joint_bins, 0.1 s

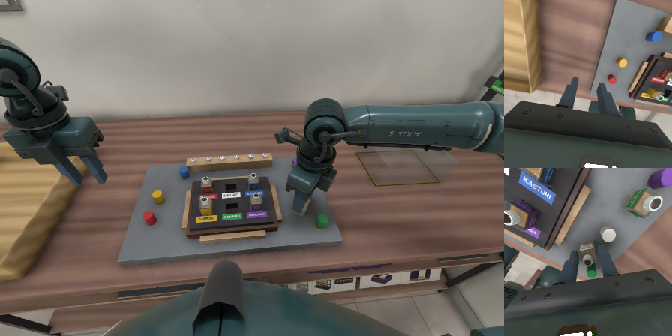R joints 88 44 -97 116 -95 83 -155, 397 -155 68, 0 0 -100, 73 -68 0, 36. L joints 96 61 -88 110 -86 95 -132, 429 278 161, 1 1 -100, -1 -100 -1, 36. Torso joints 348. Base. Camera 110 -8 478, 70 -7 -71, -10 -99 0

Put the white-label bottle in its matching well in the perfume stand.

128 128 128 128 128 128 128 3 128 128 128 128 128 128 128 83 128 128 128 128
